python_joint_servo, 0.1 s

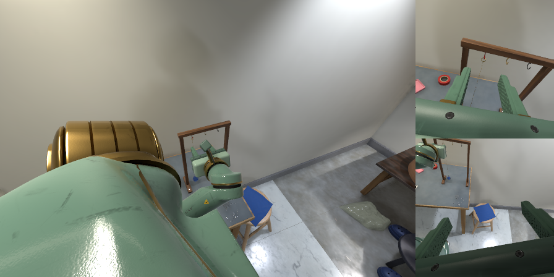R joints 47 41 -30 130 -120 87 -56, 383 -74 542, 23 81 -55, 93 -3 36, 110. L joints -19 5 1 133 -30 -112 -76, 251 456 347, 14 95 -29, 99 -14 1, 44. Torso joints 544. Camera 60 72 788, 37 64 -68, 87 -50 0
right.servo_j([0.828, 0.724, -0.519, 2.261, -2.095, 1.516, -0.978])
right.gripper.move(0.110)
left.servo_j([-0.340, 0.093, 0.020, 2.325, -0.521, -1.954, -1.326])
left.gripper.move(0.044)
torso.move(0.544)

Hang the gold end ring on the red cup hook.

finish()
